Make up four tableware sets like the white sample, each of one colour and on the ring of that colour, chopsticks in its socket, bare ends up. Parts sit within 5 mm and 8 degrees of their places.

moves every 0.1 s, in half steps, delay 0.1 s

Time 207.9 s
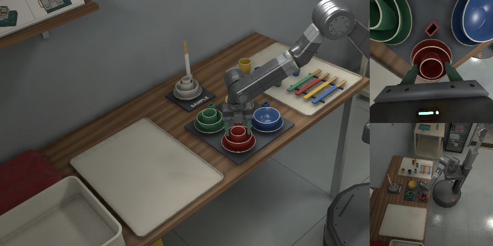C539 R522771558500600499600500500069e597657552

R502472501
R507460511
R518458526
R530468550500500500487
R545482575
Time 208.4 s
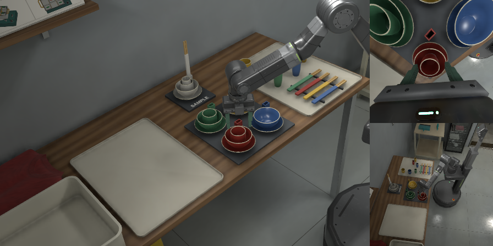C539 R525762564500600499600500500069e602652556

R555492593
R558498596
R558500596
R556500597
R556498599
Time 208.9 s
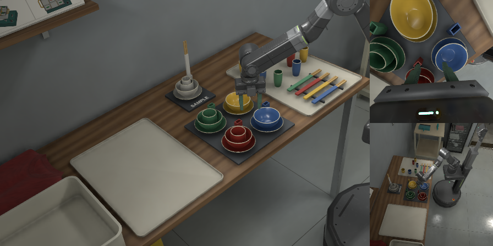C539 R540762589500600499600500500056e609645569

R558498598
R558500596
R556500597
R558500596
R558500596
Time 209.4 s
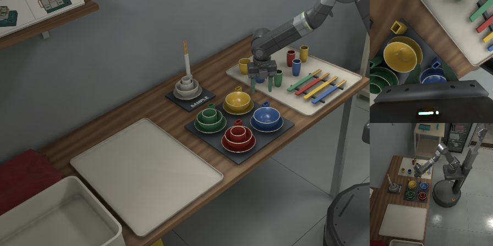C539 R557762619500600499600500500056e615642582

R558500598502500499500
R556498599
R556498597
R556500597
R556500597
